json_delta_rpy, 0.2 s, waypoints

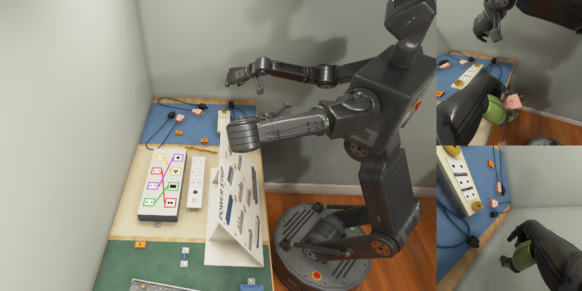R 668 23 940, 50 -40 -77, 62 78 -1, 23, tips 15 21 124, 15 73 125, 6 44 74, -10 40 66, -21 39 60. L 368 94 895, -15 -55 -82, -97 26 1, 17, tips 16 -24 124, 16 -67 125, 7 -45 62, -10 -43 55, -22 -42 50. Base. Camera -168 991 1768, 50 -52 -70, -71 -70 1

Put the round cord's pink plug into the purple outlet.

{"right": {"position": {"x": 6.4, "y": 2.8, "z": -22.1}, "rotation": {"roll": 0.5, "pitch": -0.3, "yaw": 0.2}, "thumb": {"thumb_x": 0.2, "thumb_y": 0.0, "thumb_z": 0.0}, "index": {"index_x": -0.1, "index_y": 0.2, "index_z": 0.0}, "middle": {"middle_x": -0.1, "middle_y": 0.0, "middle_z": 0.4}, "ring": {"ring_x": 0.0, "ring_y": 0.1, "ring_z": 0.1}, "little": {"little_x": 0.3, "little_y": 0.0, "little_z": 0.1}}, "left": {"position": {"x": -0.5, "y": 0.9, "z": -0.7}, "rotation": {"roll": 0.1, "pitch": 0.1, "yaw": -0.4}, "grip": 0.02, "thumb": {"thumb_x": 1.4, "thumb_y": -18.1, "thumb_z": -4.9}, "index": {"index_x": 2.5, "index_y": 18.9, "index_z": -5.9}, "middle": {"middle_x": 0.0, "middle_y": -0.4, "middle_z": -0.3}, "ring": {"ring_x": -0.2, "ring_y": 0.2, "ring_z": 0.2}, "little": {"little_x": 0.3, "little_y": 0.0, "little_z": -0.1}}, "base": {"forward": 0.0, "left": 0.1, "turn_left": 0.0}}
